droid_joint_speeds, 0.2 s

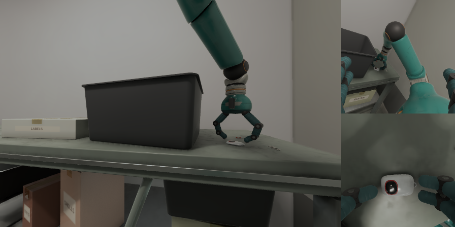R joints 149 25 125 121 62 57 -102, 322 -473 18, 0 1 -100, -100 -9 0, 53, tips 0 -36 133, 12 34 134, -12 34 134. L joints 78 53 17 123 -57 71 -60, 307 97 400, -4 -100 -7, -91 0 41, 126, tips 0 75 145, 12 -74 147, -12 -74 147. Torso joints 428. Camera 171 -59 101, 76 -65 1, -65 -76 0

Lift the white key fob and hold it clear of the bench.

[-0.04, 0.02, 0.08, 0.03, 0.09, -0.08, -0.05, 0.58, 0.000, 0.000, 0.000, 0.000, 0.000, 0.000, 0.000, 0.000, 0.000, 0.00, 0.00, -0.01, 0.00, 0.00, 0.00, 0.00, 0.00, 0.000, 0.000, 0.000, 0.000, 0.000, 0.000, 0.000, 0.000, 0.000, 0.000]
